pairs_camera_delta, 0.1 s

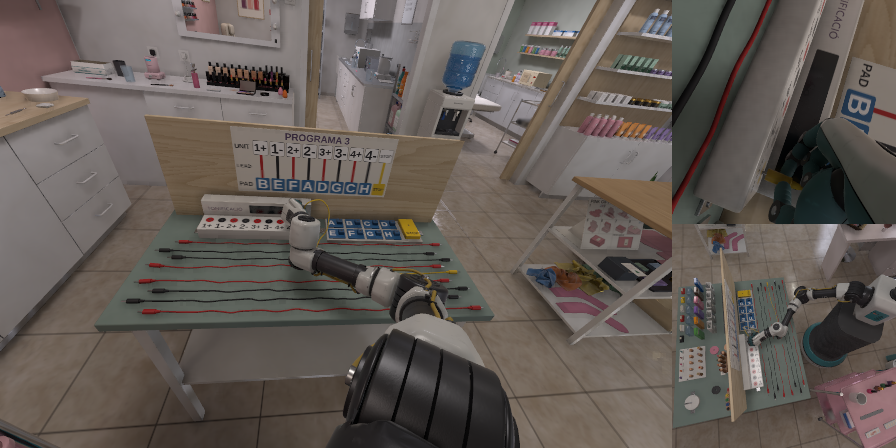R -106 -28 862, 36 -12 93, -89 -36 29, 0, tips 18 37 106, 18 56 109, 6 45 62, -10 43 56, -22 41 51. Base. Head -62 34. Camera 574, 11 -79 -61

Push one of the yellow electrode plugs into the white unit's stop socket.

position x=-1 y=+8 z=+5 rotation rx=-0.1 ry=-0.6 rz=+0.8 thumb thumb_x=+5 thumb_y=+27 thumb_z=-23 index index_x=+7 index_y=-28 index_z=-24 middle middle_x=+0 middle_y=+0 middle_z=+0 ring ring_x=+0 ring_y=+0 ring_z=+0 little little_x=+0 little_y=+0 little_z=+0 | base forward=+0 left=+0 turn_left=+0.0
